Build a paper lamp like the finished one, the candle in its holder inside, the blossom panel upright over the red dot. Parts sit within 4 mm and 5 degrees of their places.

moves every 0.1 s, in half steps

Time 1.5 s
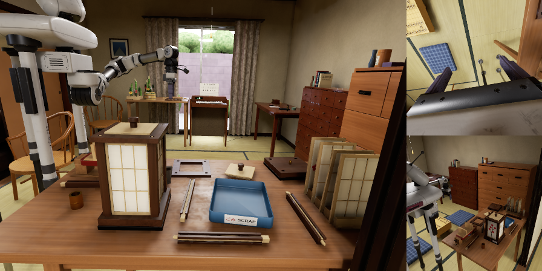C516 R459534551501600500505500400110e377492584

hold
R500496500
R500484500e500484500
R500468500e500466500
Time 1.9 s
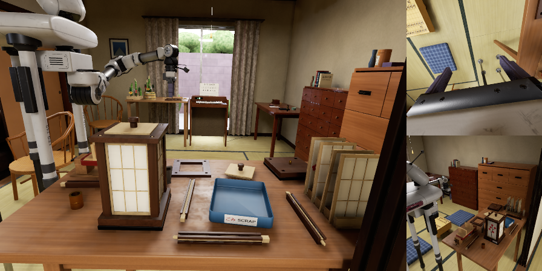C516 R460532551500600500505500400110e377491584

R500452500e500454500
R500444500e500452498
R500450500e500456498
R500462500e500460500
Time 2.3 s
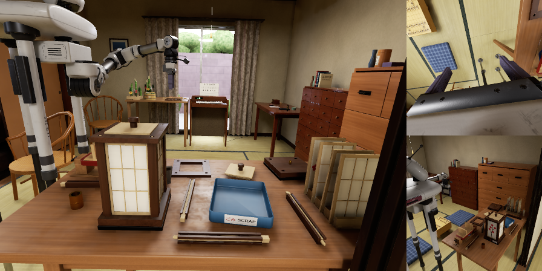C516 R459521551501600500505500400110e377482584

R500462500e500460502
R500456500e500456500
R500456500e500458500
R500460500e500460500
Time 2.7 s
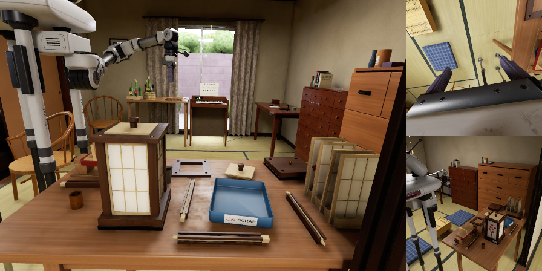C516 R459512551500600500505500400110e377473584

R500468500e500462502
R500480500e498472502
Re498488502
hold
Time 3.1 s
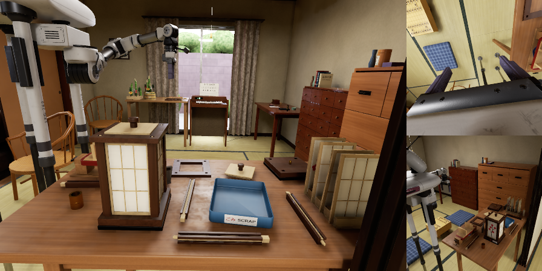C516 R459509551501600500505500400110e377467584

hold
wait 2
R500500500 B500501498
B500504492
B500509484
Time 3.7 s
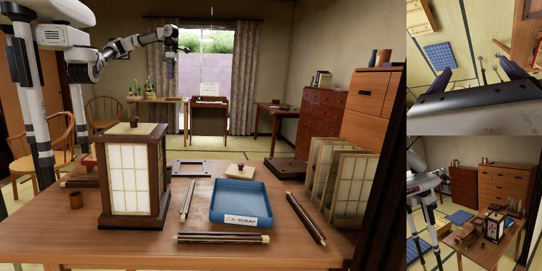C516 R460509550500600500505500400110e377467584

B500514474
B500519465
B501524457
B501528450
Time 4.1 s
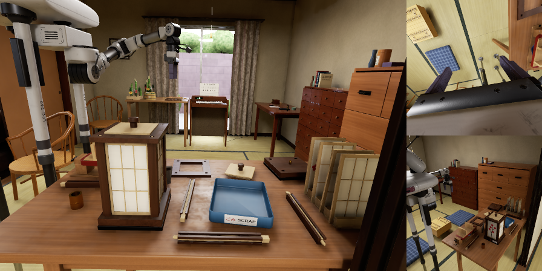C516 R464509543500600500495500400110e385467585

B501531443
B501534436
B502538430
B503540426
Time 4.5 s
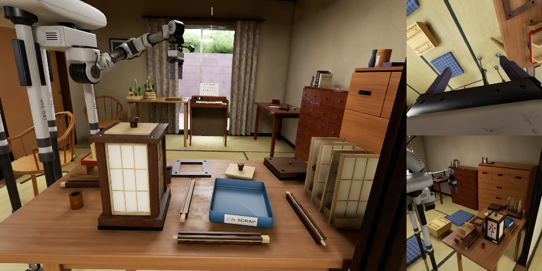C516 R469509530500600500480500402110e400467584

B503542423
B503543420
B503545417
B503545417
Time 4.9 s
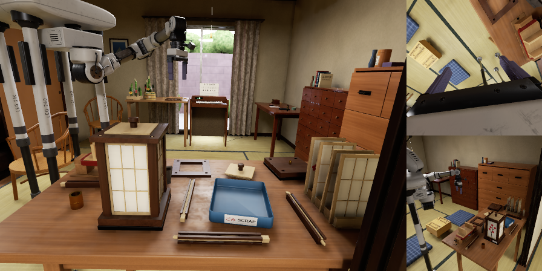C516 R473509508500600500455500411110e418467578

B503545417
B502544419
B502543421
B502541424
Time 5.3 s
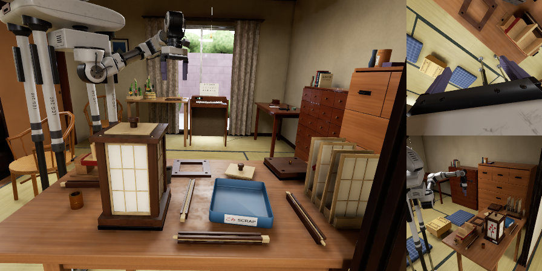C516 R472509487500600500435500424110e434467568

B503539428
B502536434
B502533440
B501529446
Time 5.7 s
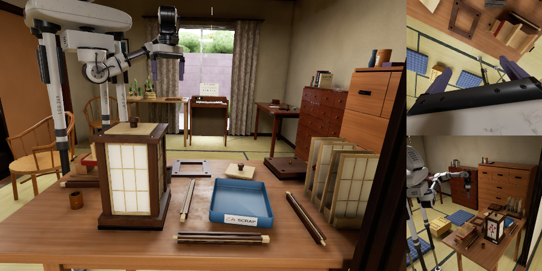C516 R467509471500600500422500438110e446467558

B501525453
B500520461
B500516470
B500512479
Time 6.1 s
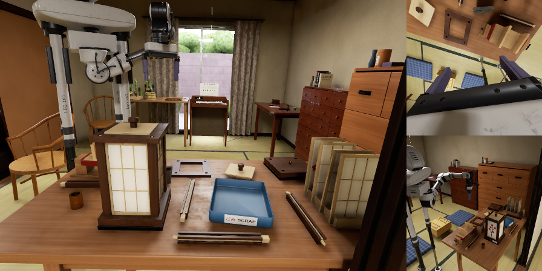C516 R462509461500600500415500447110e452467550

B500507488
hold
hold
hold
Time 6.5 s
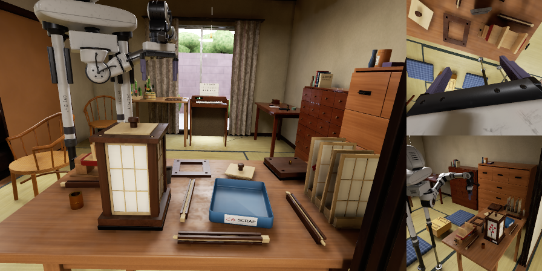C516 R461509460500600500414500449110e453467548

hold
hold
R481500472500504500500
R460502441500508500500
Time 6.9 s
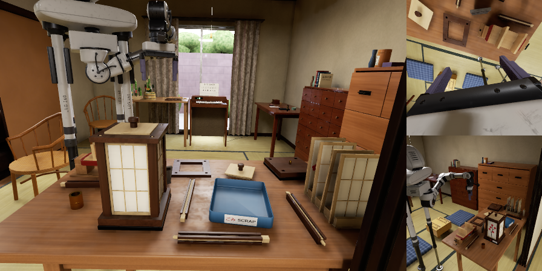C516 R460509458500600499413500450110e454467547

R444512418500512500500
R439522411500514500500
R437530409500514500500e528524404
R439536411500514500500e525532400
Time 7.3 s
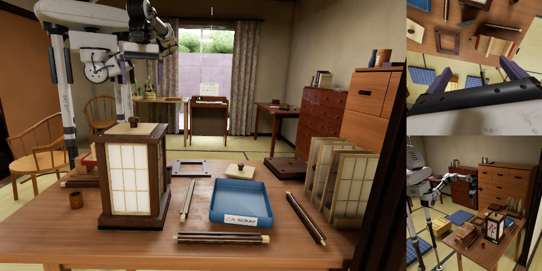C516 R448513440500600500409500458110e458468529

R439544411500514500500
R441546413500514500495
R441548413498514500500
R443552415498514500485
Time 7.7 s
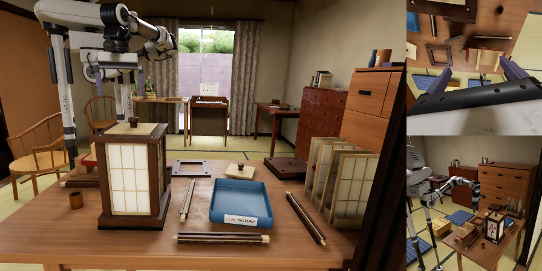C516 R435522422500600500405500468110e460472508

R444558418498514500500
R448564422500514500480
R450570426500514500500
R451574428498514500491
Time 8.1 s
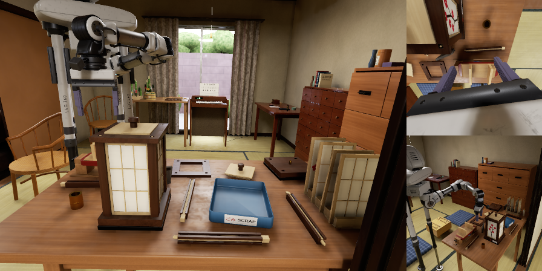C516 R424536406500600501403500478086e458479489

R455580433498514500500
R458586439498514500491
R464592446498514500500
R469598452500514500492
